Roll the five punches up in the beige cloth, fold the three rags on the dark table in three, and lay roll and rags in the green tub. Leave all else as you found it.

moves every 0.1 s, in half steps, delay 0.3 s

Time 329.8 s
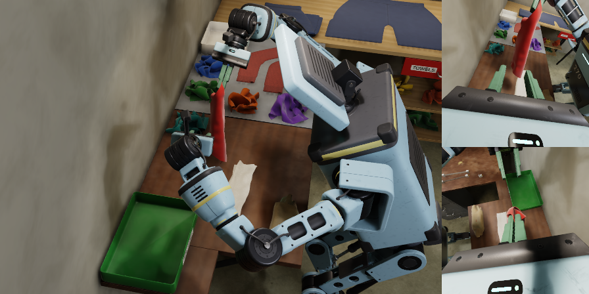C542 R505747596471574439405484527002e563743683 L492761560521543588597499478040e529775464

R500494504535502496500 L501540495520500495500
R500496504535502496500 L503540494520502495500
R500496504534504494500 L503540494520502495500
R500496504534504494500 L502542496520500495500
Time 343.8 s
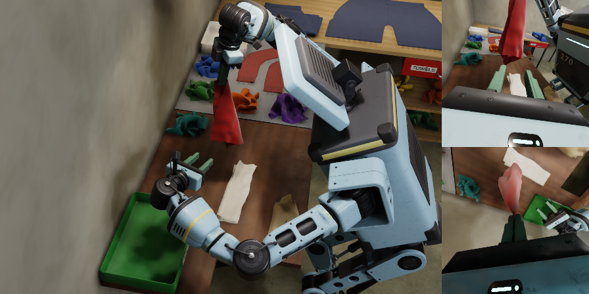C542 R505744600485599496539503408002e556729652 L495790567552514584585500447040e526798475

hold
hold
hold
L498500513500506500500
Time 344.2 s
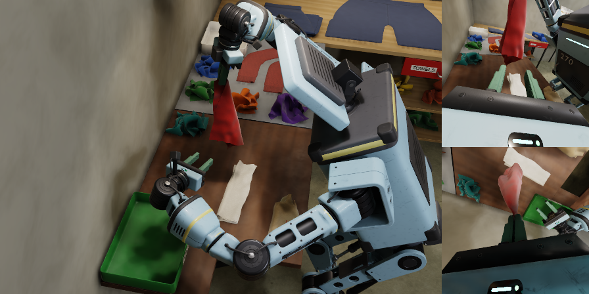C542 R505744600485599496539503408002e556729652 L495790567552514584585500447040e526798475

L495500526500510500495
L493500539500516500500
L492498546500522500496
L495498551500524500500
L498498552498526501500
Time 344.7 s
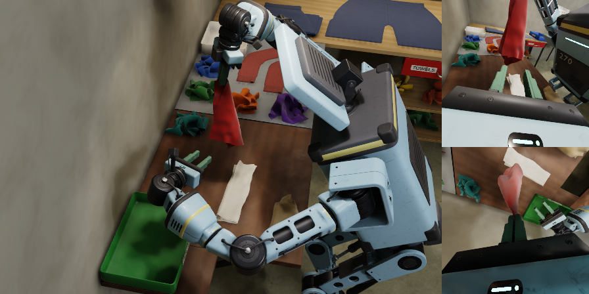C542 R505744600485599497539503408002e556729652 L494790572558514580581500441035e523797482

L504500551498528501500
L510502550500528500500
L518504550500526500500
L523502547500520500497
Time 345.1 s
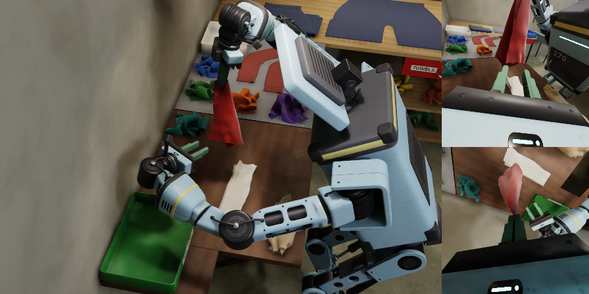C542 R505744600485599497539503408002e556729652 L493789582571514569570500428031e518794497

L526504540500512500500
L525504532
L521504520
L517504513
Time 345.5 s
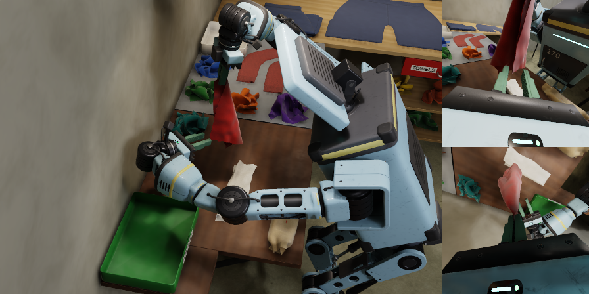C542 R505744600485599496539503408002e556729652 L497790592582514556557500418028e516790516

L508502507
hold
hold
hold
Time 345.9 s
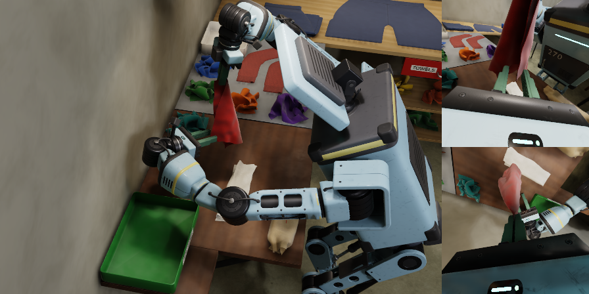C542 R505744600485599496539503408002e556729652 L501791596582514555556500417028e516792518

L503500501500500500484
L504502502500500500472
L504502502
hold
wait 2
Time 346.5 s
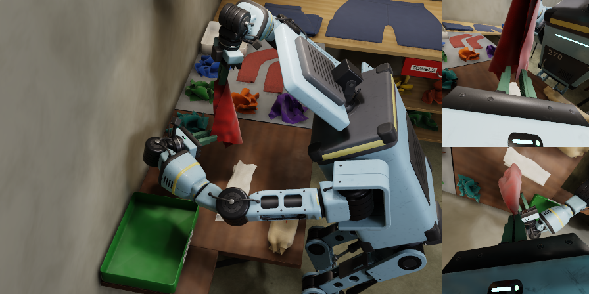C542 R505744600485599496539503408002e556729652 L502791597582514555556500417005e516793517

hold
hold
hold
hold
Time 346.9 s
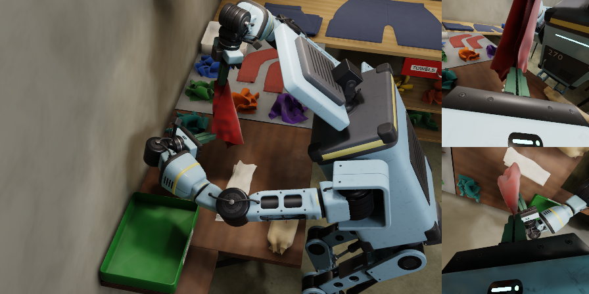C542 R505744600485599496539503408002e556729652 L502791597582514555556500417002e516793517

hold
hold
hold
hold
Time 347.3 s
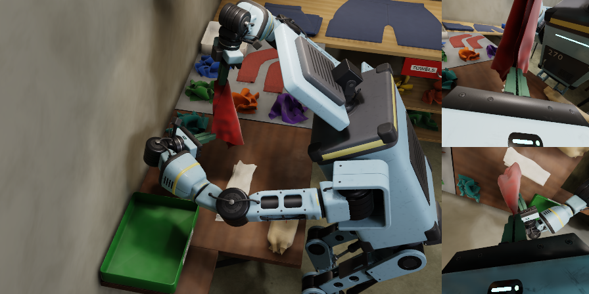C542 R505744600485599496539503408002e556729652 L502791597582514556556500417002e516793517

R499500503498508501500 L496496498495496503500
R498500508496516500500 L493494492491494508500
R495500512496524500500 L490492487488490512500
R494502513496532500500 L489490485485488514500
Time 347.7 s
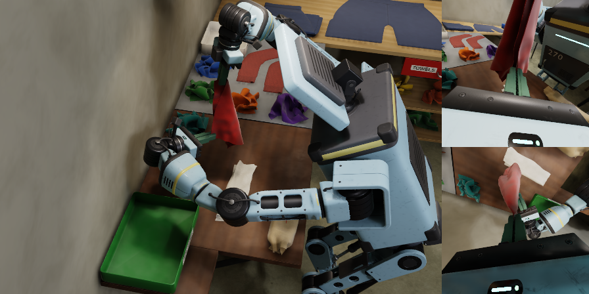C542 R505744600485599496539502408002e556729652 L502791597582514556556500417002e516792516

R492502514496534500500 L485488483483488515500
R493502516493534500500e507496512 L485488483483488515500e495464468
R491504517493534500500 L486488485483488515500
R491504517493534500500 L485486486483486515500
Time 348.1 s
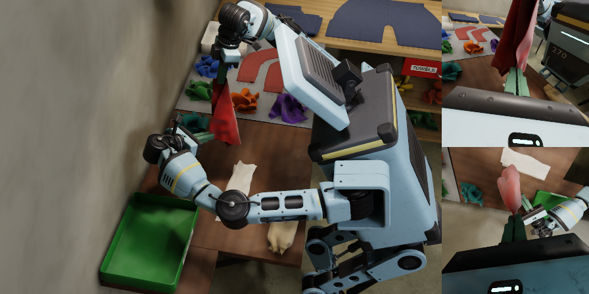C542 R504744602484599496523500403002e556729654 L500790594577525559562498421002e516789512

R490504515493536500500 L485488486483486515500
R490506515493536500500 L485488486483486515500
R489508513495534499500 L483488487483488515500
R489508513495534499500 L482486485483488515500
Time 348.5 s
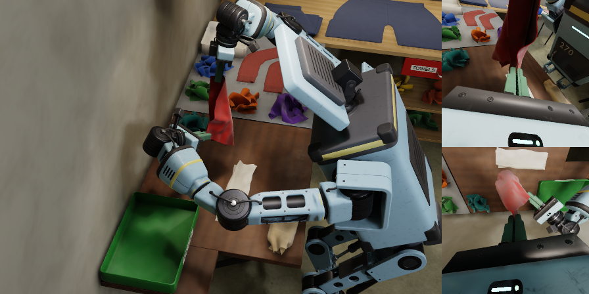C542 R502745606483599495494494400002e557729657 L497786591566543562570495429002e515781504

R487508514494534501500 L483486487481486516500
R487510517494534501500 L483488487482486517500
R487510517493534500500 L483488487484488516500
R486510515493536500500 L480486486483488515500
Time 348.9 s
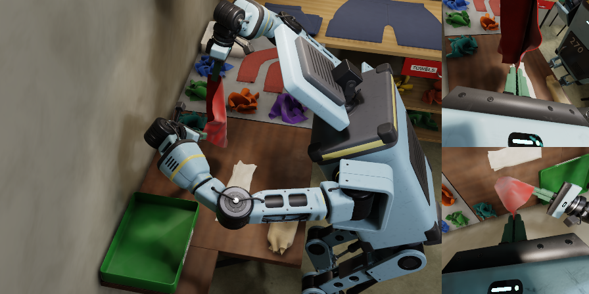C542 R500746608483598496472491405002e557729658 L494784588556555561576494435002e515776501

R485512514493536500500 L481486488483486515500
R485512514493534500500 L481486488483486515500
R485512514493534500500 L480486489483488515500
R485514514493534500500 L480486489483488515500
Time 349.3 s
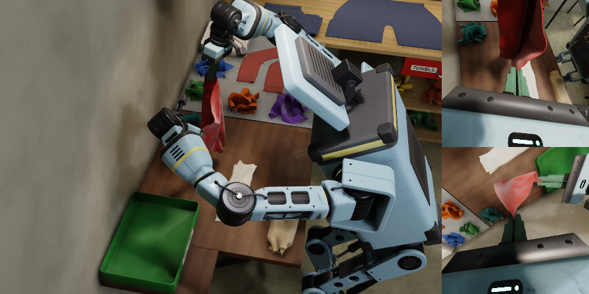C542 R497749612482598495445486418002e557731661 L489781585542571557583496445002e516767499

R483516515493534500500 L480486489483486515500
R483516515493534500500 L480486489483486515500
R482516513493534500500e501502506 L478484490484488516500
R480518514493534500500 L478486490482488517500
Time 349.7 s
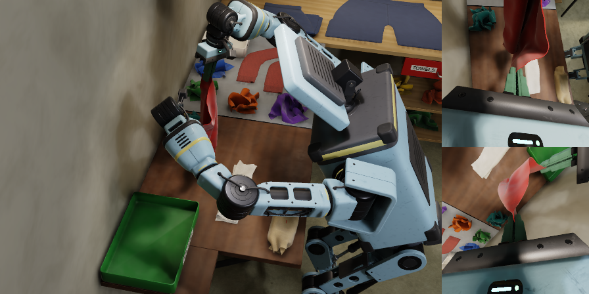C542 R494752615481598495426482435002e557732662 L485778582528581551588499453002e517760499

R480516514491534501500 L478486490481486516500
R480520514493534500500 L478486490483486515500
R479520515493534500500 L476484491483488515500
R478520513493534500500 L476484491483488515500
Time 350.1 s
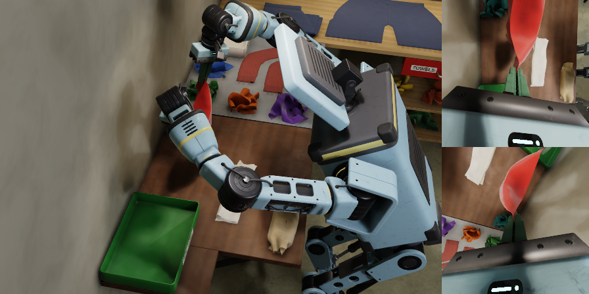C542 R490755617480598495414480454002e557733663 L481776580516589544592503460002e518755500

R479520515491534501500 L476486491483486515500
R478522513491534501500 L476486491483486515500
R476522514493534500500 L474484492484486516500
R478522513493534500500 L474484492484488516500
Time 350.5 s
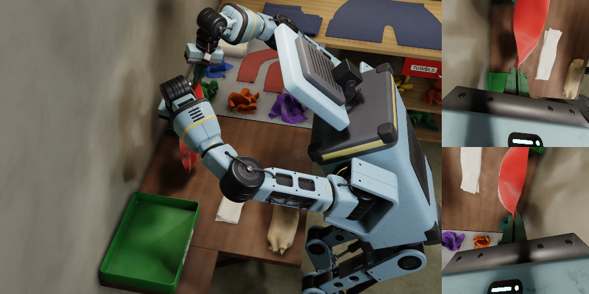C542 R486759620479598495405479478002e556735664 L476773578502595532595509468002e519749503

R478522510493530500500 L477486493485490514500
R481518511493526500500 L480490493485490511500
R486514508496520500500 L485492495489492509500
R491510505497514499500 L491494496492494507500
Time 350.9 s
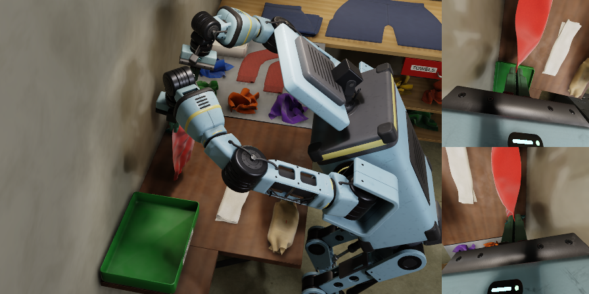C542 R481764623478597494402478504002e554738664 L471769576489597520596516476002e520744508

R496506500 L495496499
R497502499500502500500
hold
hold
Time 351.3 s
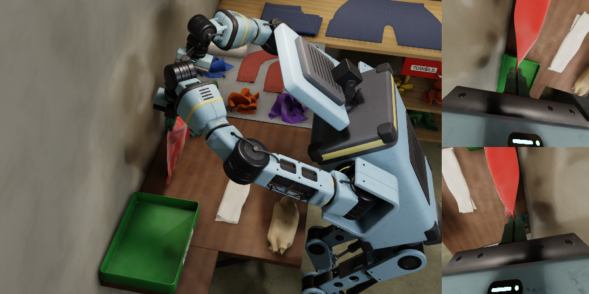C542 R478767625478597494404479520002e553739664 L467768575481598511596520480002e521741511

hold
hold
hold
hold
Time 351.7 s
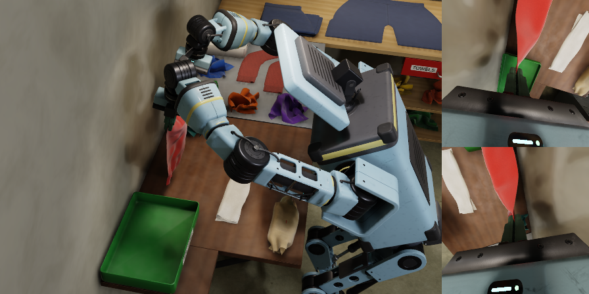C542 R477768625478597495404479521002e553740663 L467767575481598511596521481002e522741512

hold
hold
hold
hold
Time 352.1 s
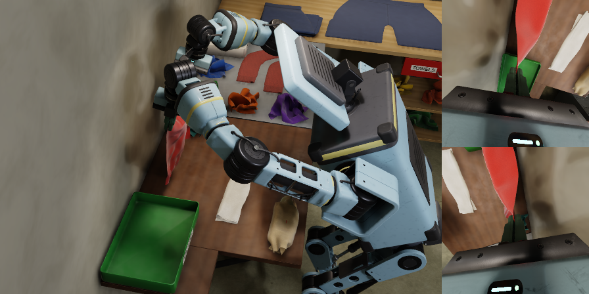C542 R477767625478597495404479521002e553740663 L467767575481598511596521481002e522741512

hold
hold
hold
hold
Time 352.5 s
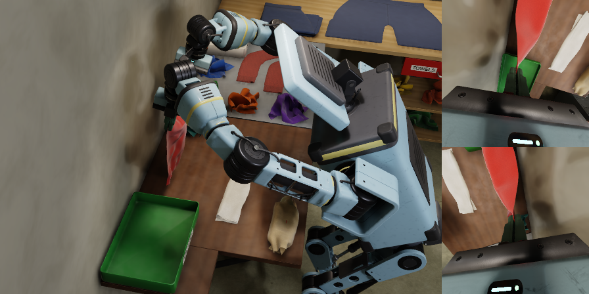C542 R477767625478597495404479521002e553740663 L467767575481598511596521481002e522741512

hold
hold
hold
hold
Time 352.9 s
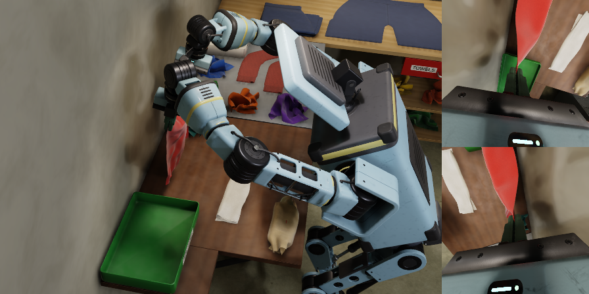C542 R477767625478597495404479521002e553740663 L467767575481598511596521481002e522741512

hold
hold
hold
hold
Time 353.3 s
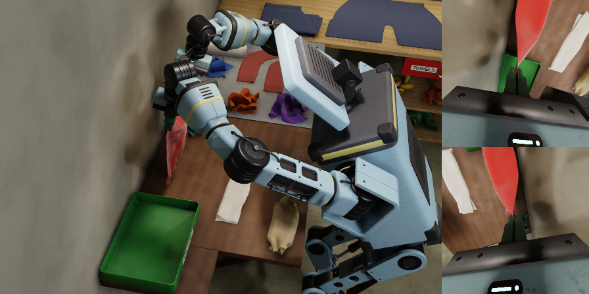C542 R477767625478597495404479521002e553740663 L467767575481598511596521481002e522741512

hold
hold
hold
hold
hold
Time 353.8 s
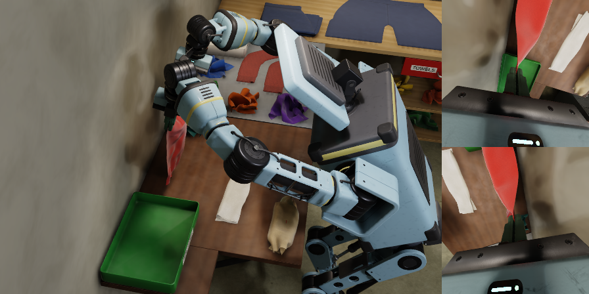C542 R477767625478597495404479521002e553740663 L467767575481598511596521481002e522741512

hold
hold
R503512501 L502508499
R504524502 L502518496
R503536505 L501530495
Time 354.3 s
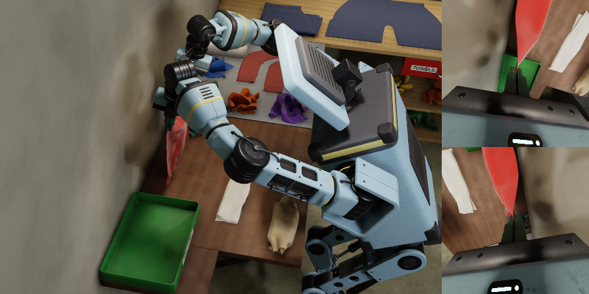C542 R477767625478597495404479521002e553740663 L467767575481598511596521481002e522741512

R505540504 L502538496
R508544502499500498500 L506544494497500499500
R510544501498500497500 L510544494498500497500
R516542500497500495500e505512520 L517542493498500497500e497512479
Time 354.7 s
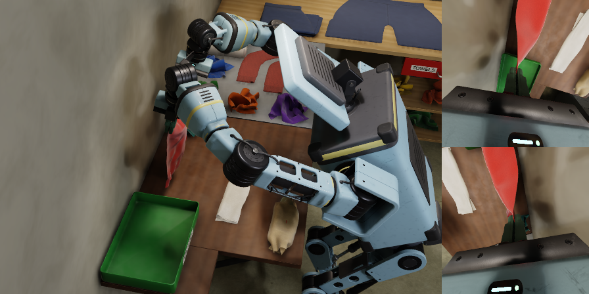C542 R478772626478597495404479521002e553742666 L467771575481598511596521481002e521743509

R524538498499500494500 L521536492498500497500
R534530494499500494500 L531530493499500494500
R540528493498500492500 L539530491498500489500
R544526493498500489500 L545528490498500489500
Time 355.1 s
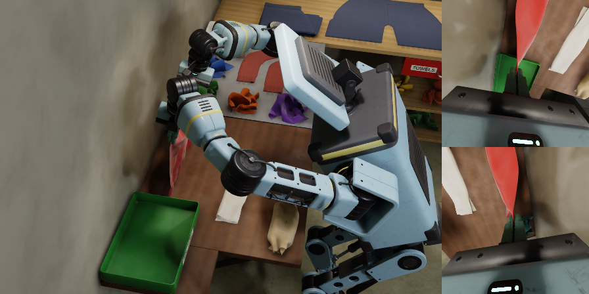C542 R481783626480598493404482521002e554746672 L470781573483598509596519480002e520747504

R548526491498500489500 L548526491498500492500
R551524489498500489500 L552522490498500492500
R554524489497500490500 L554522489498500489500
R554522489497500490500 L553522488498500489500
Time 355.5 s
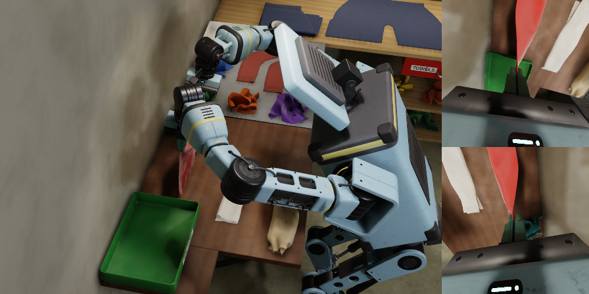C542 R489788624485599493403487521002e556748676 L477787571488599508597513480002e519749500

R551520489498500489500 L552520490498500489500
R551516489 L551516489498500492500
R548514491499500494500 L548514491499500494500e504498484
R542510492499500494500 L542510492499500494500
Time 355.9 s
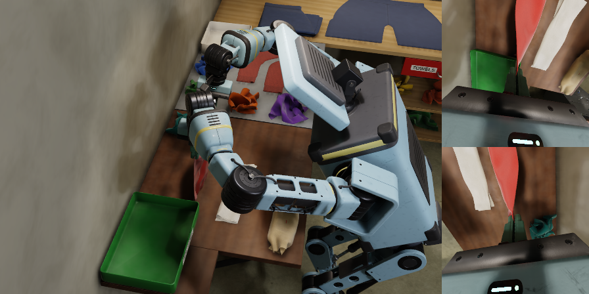C542 R500793622492599491402494521002e558750681 L489792569495600507598507479002e520751494

R533508492499500494500 L531506493
R520506495 L520506495
R510502497 L511504498
R506500499 L504502500
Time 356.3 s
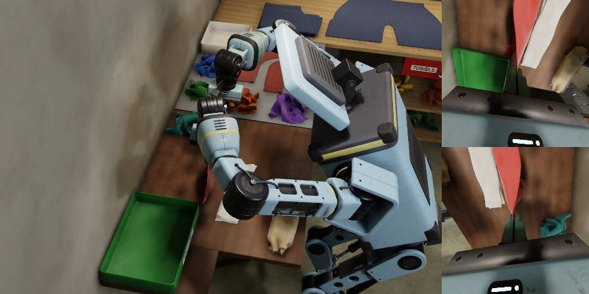C542 R511796620497599490402499521002e561751685 L500795567500600505598501479002e521752490

L502500499499500498500
L500500500
R498500501
hold
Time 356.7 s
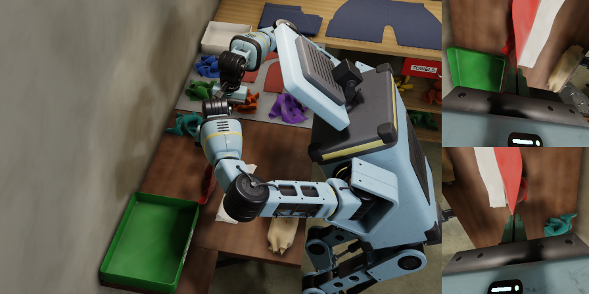C542 R513797619498599490402500521002e561751685 L502796566500600505598501479002e521752489

hold
hold
hold
R494492501503500501500 L494492501
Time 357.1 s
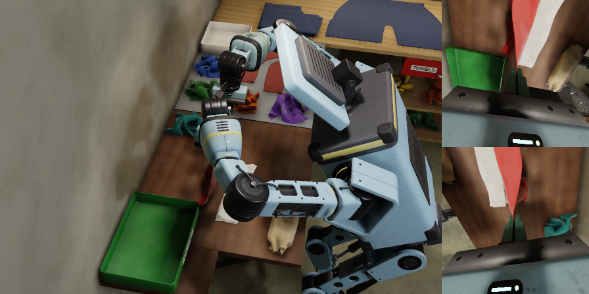C542 R513797619498599490402500521002e561751685 L502796566501600505598500479002e521752489

R487484505504500500500 L487484501501500502500
R479476508507500500500 L478476501
R472474512510500501500e493474476 L470472504503498501500
R468472512512500500500 L466472506504500502500
R468472512512500500500 L465474507502500503500
R465476511510500501500 L464476505
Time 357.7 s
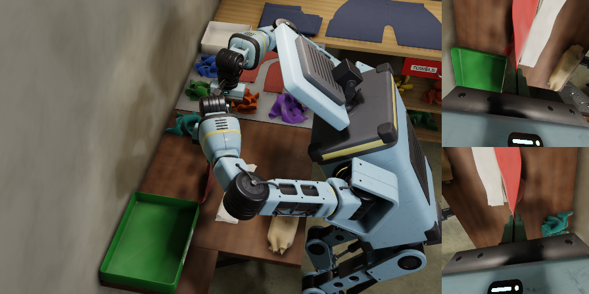C542 R510793620498600494402499521002e560748682 L498792567500600505598501479002e521751491

R463480512510500501500 L462480506502500503500
R460482512510500501500 L460482507502500503500
R459484510510500501500 L460484507502498503500
R459486510512500500500 L460486507
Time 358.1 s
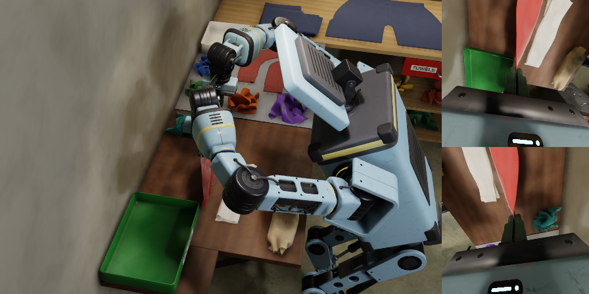C542 R503788623497600501402497520002e558745677 L492787568499600507598503480002e520749494

R459490510510500501500 L458490508502500503500
R464492510508500502500 L463492508
R470494508508500502500 L469494507
R478496506 L477496504501500502500
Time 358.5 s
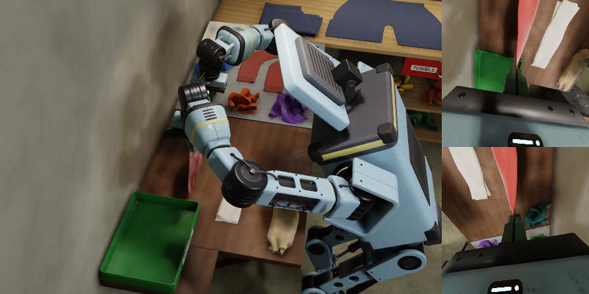C542 R494784625497599510402495520002e553743668 L482783570496600509598505480002e520748500

R483498503504500500500 L483500503
R489500502 L491500501
hold
hold
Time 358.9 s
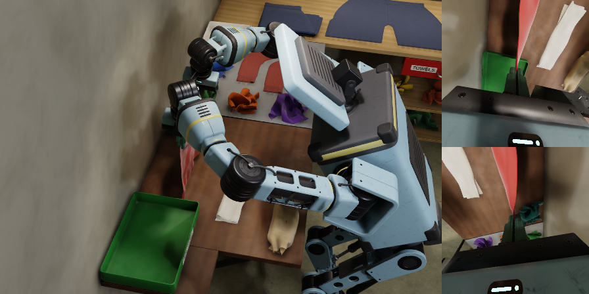C542 R488783627496599514402493520002e551743663 L476782571495599510598507480002e519748503

hold
hold
hold
hold
